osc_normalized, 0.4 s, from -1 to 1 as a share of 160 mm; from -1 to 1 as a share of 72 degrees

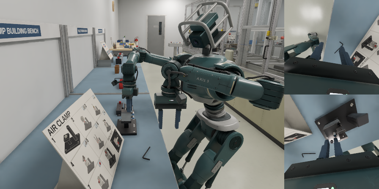R 464 31 129, -1 0 -100, -43 -90 0, 15. L 382 358 180, 1 0 -100, 98 -21 1, 50. Base. Camera 661 1001 517, -25 -92 -30, -97 26 0

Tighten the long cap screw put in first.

[-0.004, -0.001, 0.003, -0.003, -0.006, 0.705, 0.72, 0.000, 0.000, 0.000, 0.000, 0.000, 0.000, 0.09, 0.000, 0.000, 0.000]
